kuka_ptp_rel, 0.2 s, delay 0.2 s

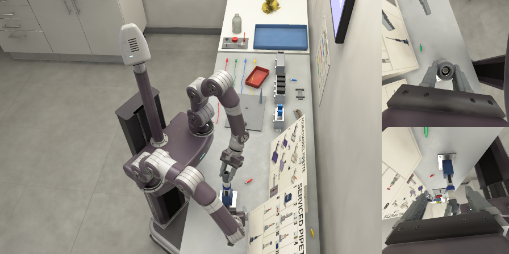R joints 0 42 27 72 -143 -77 29, 417 -56 226, -48 58 -66, -77 -64 -1, 94. L joints -2 4 31 130 71 34 28, 299 63 246, 2 -52 -85, -100 -3 0, 38. Torso joints 778. Base. Camera 866 -647 1707, -47 44 -76, 76 64 -10

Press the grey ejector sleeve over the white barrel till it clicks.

L: PTP_REL {A1 -0.05, A2 0.91, A3 2.96, A4 -1.91, A5 3.01, A6 -0.52, A7 -3.52}
L: GRIP(28.7)
